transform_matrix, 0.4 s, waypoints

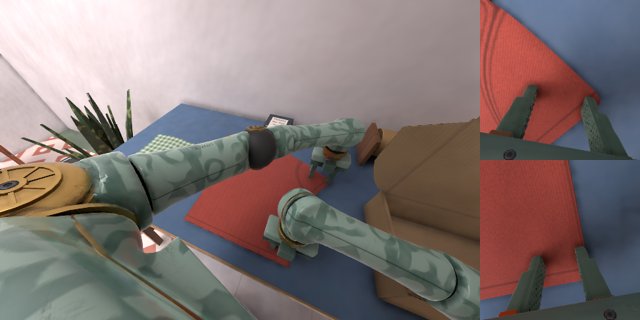R 334 44 818, 1 1 -100, 26 -96 -1, 35. L 642 52 817, 1 -1 -100, 27 -96 1, 51. Base. Head 39 46. Camera 161 51 1298, 54 44 -72, 63 -78 0
right matrix: 0.965 0.262 0.006 0.334 0.262 -0.965 0.009 0.044 0.009 -0.007 -1.000 0.818; gripper: 0.035
left matrix: 0.964 0.267 0.009 0.642 0.267 -0.964 -0.006 0.052 0.007 0.008 -1.000 0.817; gripper: 0.051
base: 0.000 0.000 0.000
head: 0.678 0.801

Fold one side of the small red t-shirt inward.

right matrix: 0.965 0.262 0.007 0.334 0.262 -0.965 0.009 0.045 0.009 -0.007 -1.000 0.814
left matrix: 0.963 0.268 0.009 0.642 0.268 -0.963 -0.006 0.052 0.007 0.009 -1.000 0.811; gripper: 0.048
base: 0.000 0.000 -0.001
